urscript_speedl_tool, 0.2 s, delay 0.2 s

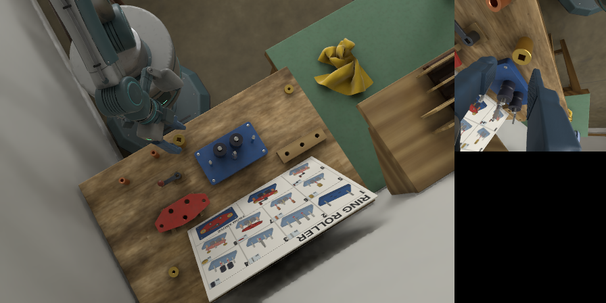R -133 941 230, 37 93 -5, 13 0 99, 50. Camera 1033, 0 98 18, 100 0 0

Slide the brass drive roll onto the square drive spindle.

speedl(in_tool([0.007, -0.010, 0.100, 0.01, 0.00, 0.04]), a=5)
rq_move(115)
